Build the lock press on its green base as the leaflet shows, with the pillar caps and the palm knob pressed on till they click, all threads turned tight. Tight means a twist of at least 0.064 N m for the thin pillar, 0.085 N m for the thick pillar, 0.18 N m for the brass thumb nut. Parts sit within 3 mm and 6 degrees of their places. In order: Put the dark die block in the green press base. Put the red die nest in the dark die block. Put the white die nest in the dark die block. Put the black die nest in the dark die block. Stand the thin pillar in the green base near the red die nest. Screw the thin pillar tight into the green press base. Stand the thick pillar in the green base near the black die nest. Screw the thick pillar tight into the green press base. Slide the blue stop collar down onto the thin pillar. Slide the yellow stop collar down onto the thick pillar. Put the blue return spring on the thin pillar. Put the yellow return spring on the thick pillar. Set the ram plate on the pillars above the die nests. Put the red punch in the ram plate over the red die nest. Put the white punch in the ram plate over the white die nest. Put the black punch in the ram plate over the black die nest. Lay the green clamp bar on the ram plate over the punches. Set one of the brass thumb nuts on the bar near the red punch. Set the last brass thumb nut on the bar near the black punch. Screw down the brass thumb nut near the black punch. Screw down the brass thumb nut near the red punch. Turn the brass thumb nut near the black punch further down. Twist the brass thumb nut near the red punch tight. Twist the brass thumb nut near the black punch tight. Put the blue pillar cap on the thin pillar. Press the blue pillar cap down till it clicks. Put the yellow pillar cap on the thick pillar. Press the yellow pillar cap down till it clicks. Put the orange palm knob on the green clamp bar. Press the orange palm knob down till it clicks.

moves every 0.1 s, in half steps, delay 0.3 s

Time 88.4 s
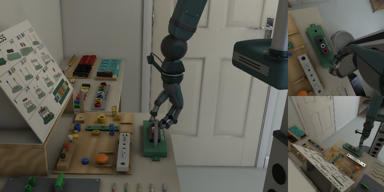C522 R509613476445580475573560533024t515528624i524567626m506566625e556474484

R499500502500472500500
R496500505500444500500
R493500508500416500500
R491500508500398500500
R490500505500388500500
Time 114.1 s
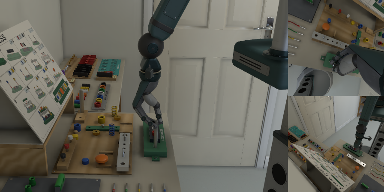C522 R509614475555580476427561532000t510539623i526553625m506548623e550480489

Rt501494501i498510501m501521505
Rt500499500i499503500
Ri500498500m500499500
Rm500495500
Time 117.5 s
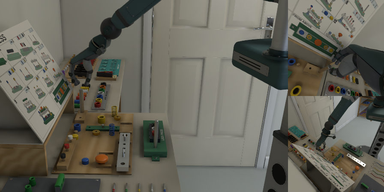C522 R440605540500600500403500525023t515528624i524566625m506566626e541504519

R501542498
R500536500500500500500
R500524500
hold
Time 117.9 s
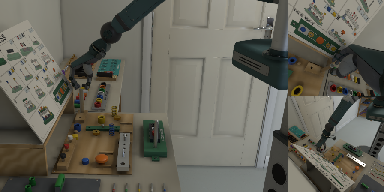C522 R440610540500600500403500525023t515528624i524566625m506566626e540506519

hold
hold
hold
Rt500505500i500495500m500494500
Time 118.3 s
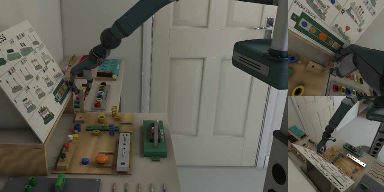C522 R440614540500600500403500525023t515528624i524566625m506566626e539510519

hold
Ri500495500m500494500
Rt500504500i500495500m500494500
Rt500504500i500495500m500494500
Rt499500500i500495500m500497500
Rt500504498i499498499m500498498
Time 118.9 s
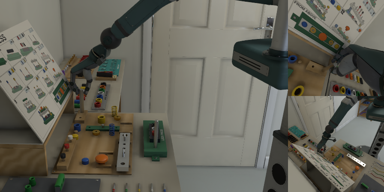C522 R440614540500600500403500525013t515532624i524561625m506560626e539510519

Rt501511496i499497498m500496497
Rt502517494i499495497m500494496
Rt502516495i499493498m499493497
R502496501
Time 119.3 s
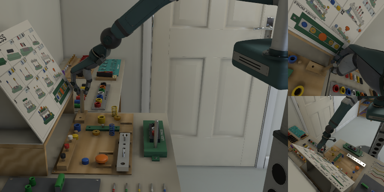C522 R440614540500600500403500525010t515532625i524557626m506557626e539510519

R502478501i498493498
R504460499i498492497
R528450490t500509498i498494498m500496498
R558448480t500509497
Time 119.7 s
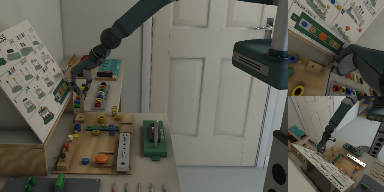C522 R440614540500600500403500525007t516535624i524558626m506556625e539510519

R586460471t501511496i499493497m500495497
R601476467501498498500t501514495i499492497m500494497
R608488465
R611492464
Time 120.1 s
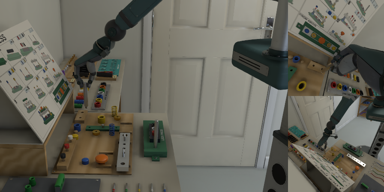C522 R446605538500600500403500525008t516535624i524559626m506556625e542498518

R611496464501498498500
R609500463
R606504465499498498500
R606506465
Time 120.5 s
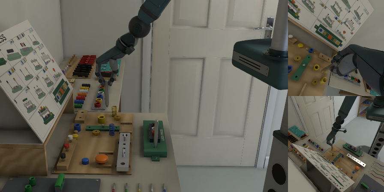C522 R468601531499600500403499524007t516535624i524558625m506556625e551480515

R604512466500498500500
R598518466500498500500
R577528473499498498500
R553534482
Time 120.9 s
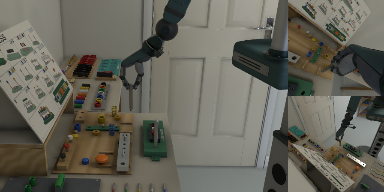C522 R491602524500600500403500522007t516535624i524558625m506556625e558471512

R528526491501498498500
R511510497
hold
hold
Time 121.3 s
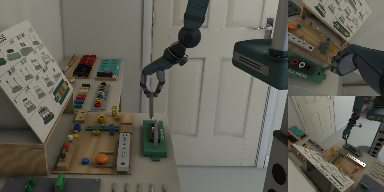C522 R507607518500600500402500521007t516535624i524558625m506556625e559470511

hold
hold
hold
hold
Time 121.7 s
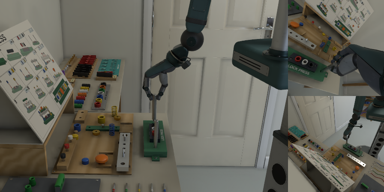C522 R509609518500600500402500520007t516535624i524558625m506556625e558470511

hold
R496506499
R496514499
R498516499
R504514501
hold
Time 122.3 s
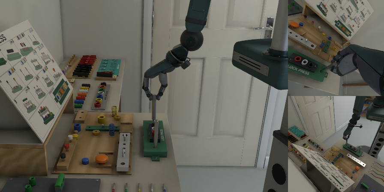C522 R508609518500600500402500520007t516535624i524558625m506556625e558471511

hold
R500502500
hold
Rt501511497i498494498m500496499
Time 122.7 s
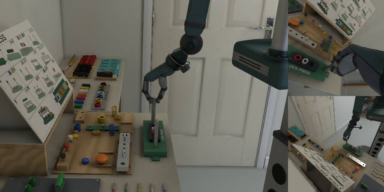C522 R508612518500600500402500520007t515535624i524557625m506556625e556473512

Rt500504499i499498499m500499499
Rt500499500i500501500m500501500
Rt500497500i500503500m500503500
Rt500495500i500505500m500505500
Rt500491500i500509500m500511500
Rt500494500m500510500
Rt500497500i500504500m501506500
hold
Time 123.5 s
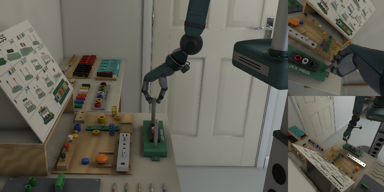C522 R508612518500600500402500520013t515532624i524561625m506559625e556473512

hold
R500500500502498499500
R499500498513478491500
R497500495528454483500
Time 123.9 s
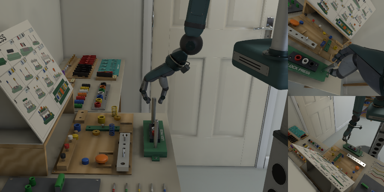C522 R508612518500600500402500520027t515526624i524567625m507568625e556473512

R497500491540428476500
R497500489546410470500
R499500489549400469500
R503502490546396470500
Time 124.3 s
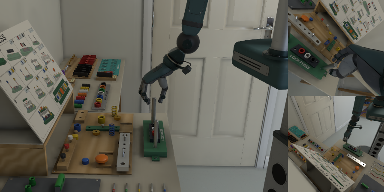C522 R508612518507599514400507498026t515526624i524567625m507568625e556473511

R505502491542394471500
R506502493538394471500
R507502496535392473500
R507502498531390474500
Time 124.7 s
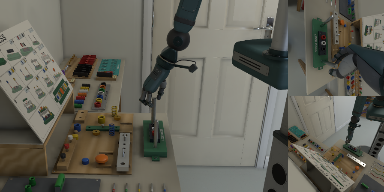C522 R508612517502586552429538440026t515526624i524567625m507568625e556472507

R508500502527390472500
R507500504522390473500
R506500508516388473500
R505498510512390474500
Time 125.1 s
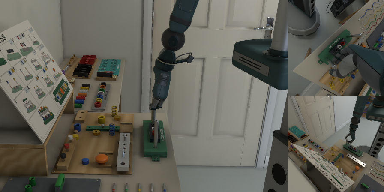C522 R508612517471574561498563423026t515526624i524567625m507568625e555473504

R503498509507406477500
R502498507501426482500
R501498504501458490500
hold
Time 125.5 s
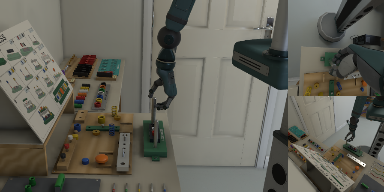C522 R509612517445576534562564456026t515526624i524567625m507568625e555473505

R500500500500498500500
hold
hold
Rt500504500i500496500m500496500
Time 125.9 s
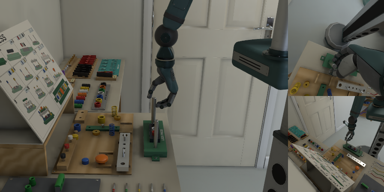C522 R509612517443580520576560474026t515526624i524567625m507568625e555473506

hold
Rt500504500i500496500m500496500
Rt500504500i500496500m500496500
Rt500499500i500496500m500501500
Ri500495500m500501500
Rt501504499i499499499m500498499
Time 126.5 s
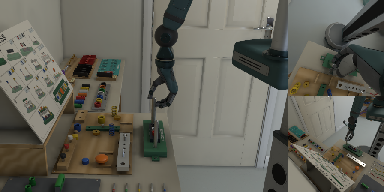C522 R509612517443580520576560474019t515529624i524562625m507564625e555474506

Rt501511498i499497499m499495499
R498500499500504500500t501510498
R499500498500528500500t501510498i499495499m500495499
R497500495500556500500t501511497i499494498m500494498
R494500492500584500500
R492500493500602500500m500493497
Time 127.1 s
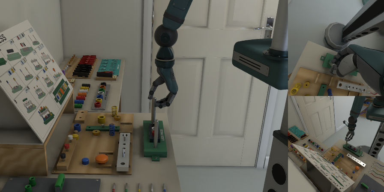C522 R509612517444580521575560471017t515531624i524562625m506564625e555474506

R490502493499612502500
R489502495499614502500t501513496
R488500499499614502500t501512497
R487500500500614500500t501514496
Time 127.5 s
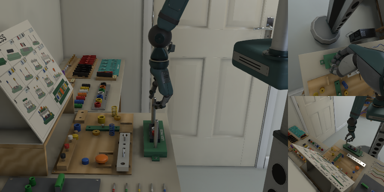C522 R508612517468580551543560433017t515531624i524561625m506564625e553475504

R489500503500614500500t501512497
R490500505499614502500i499496499
R491500508499614502500
R493500508500614500500
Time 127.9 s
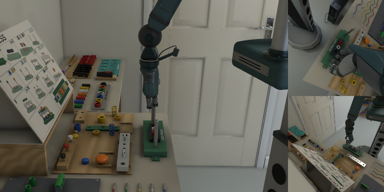C522 R508612517516580558480560423016t514530624i524560625m506563625e550479505

R495502511500614500500
R497502512500614500500t503513496
R499500510500612500500t503515495i499495498m499492497
R503500511500614500500t503517494
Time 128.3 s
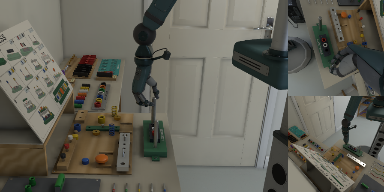C522 R507612517554580527429560464016t513530624i524560625m506564625e549481508

R505502512500614500500t503518494i498494498m500491497
R505500510500614500500t503516495i499495498m500492497
R508500509500614500500t503518494m500491496
R510502507500614500500
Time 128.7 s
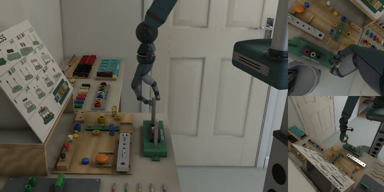C522 R507612518556580479425560528016t514531624i524560625m506563625e550481513

R512500503500614500500m500491497
R510500501499612498500
R511502499499614498500
R511502497500614500500
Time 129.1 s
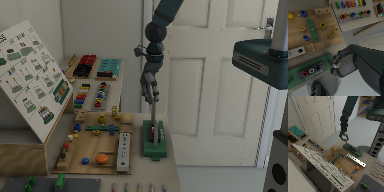C522 R508612518522580444470560574016t514531624i524560624m506563625e553478516

R510502495500614500500
R509502492499614498500
R505502489499612498500
R503502488500610500500
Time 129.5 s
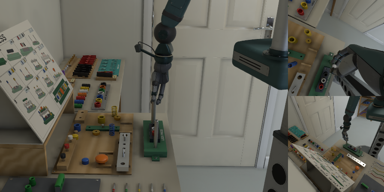C522 R509612518473580446534560572016t514531624i524560624m506563625e555475515

R503502490500596500500
R500502492500574500500
R499502496500542500500
hold
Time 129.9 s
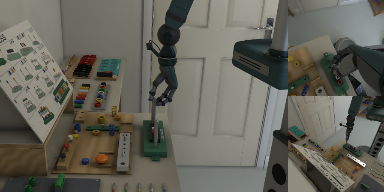C522 R509612518443580481576560525016t514531624i524560624m506563625e555473511

hold
hold
Rt502509497i499497499m500495498
Rt500501500i500500501m500499500
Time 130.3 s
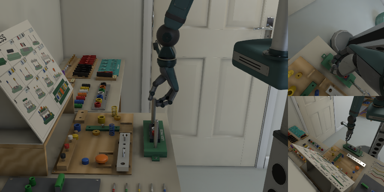C522 R509612518441580497580559504016t514531624i524560624m506563625e555473508

Rt500498500i500502500m500502500
Rt500497500i500504500m500504500
hold
Rm500502500
Ri500502500
Rt501499500i500502500
Ri500503500
Ri500502501
R499500502500486500500
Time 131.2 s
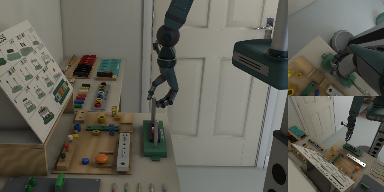C522 R509613518440580497580560504024t514527624i524565625m506567625e555474508

R499500504500460500500
R500500508500430500500i499500500
R497500510500406500500
R495500511500392500500
R491500508500386500500
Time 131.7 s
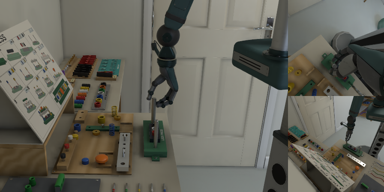C522 R509613518441580492579560510025t515527624i524567625m506567625e555474509

R490500507499386502500
R488498505499386502500
R489498501500386500500
R490500499500386500500
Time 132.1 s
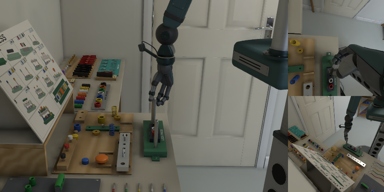C522 R508613518464580452548560564025t515526624i524567625m506567625e555475514

R488500497500386500500
R489500495500386500500
R492500491500386500500
R492500491499386502500
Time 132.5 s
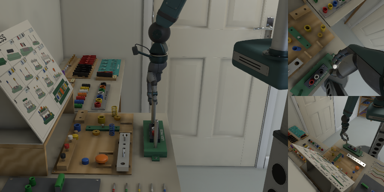C522 R508613518512580441485560578025t515526624i524567625m506567625e553477516

R495500490499386502500
R497500489500386500500
R501498488500386500500
R501498488500386500500
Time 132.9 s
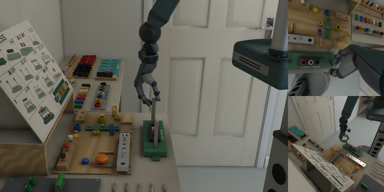C522 R507613518551580468432560542025t515526624i524567625m506567625e551480514

R505500489500386500500
R507500490500386500500
R509500492500386500500
R510500495500386500500
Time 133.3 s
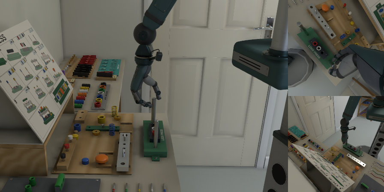C522 R507612517558580517423560478025t515526624i524567625m506567625e549481510

R512500495500386500500
R513500498500386500500
R513500500500386500500
R512500503500386500500
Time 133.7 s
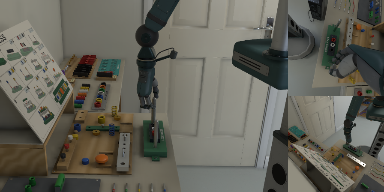C522 R508613517526580554465560428025t515526624i524567625m506567625e550480506

R511500505500386500500
R510498509500386500500
R508498509500396500500
R506500508501414498500
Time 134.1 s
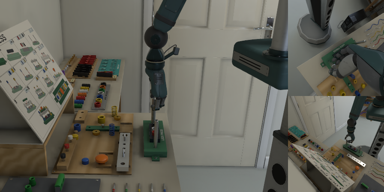C522 R508613517477580556529560426025t515526624i524567625m506567625e552477504

R503500505500442500500
R499500502500474500500
R500500500
hold
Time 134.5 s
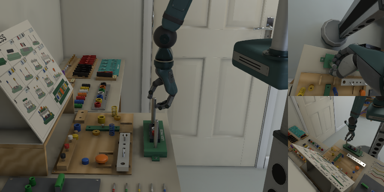C522 R509613517446580526572560465025t515526624i524567625m506567625e554474506

hold
Rt500504500i500495500m500496500
hold
Ri500495500m500496500
Rt500499500i500499500m500501500
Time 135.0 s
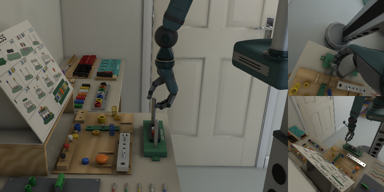C522 R509613517443580520575560474025t515527624i524567625m506567625e554474506

Rt501506499i500497499m500498499
Rt501513497i499494498m500495498
hold
Ri499494498m500493498
R500500500500514500500t501511497i499493498
R499500496500540500500t501512496
R495500494500570500500t502514496m500492497
R493500494499596502500t502516495i499493498
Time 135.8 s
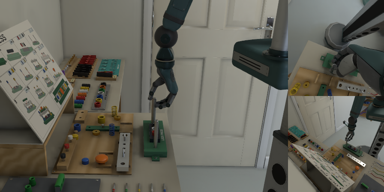C522 R509613517443580520576560474017t515531624i524562625m506564625e554474506

R492500493499608502500m500491497
R489500495499614502500t502517495
R488500497500614500500
R488500499500614500500
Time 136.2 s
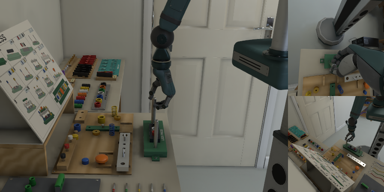C522 R509613517455580539562560449017t515531624i524561625m506563625e553475504

R489500501499614502500
R491500503501614502500
R492500506500614500500
R493500508500614500500
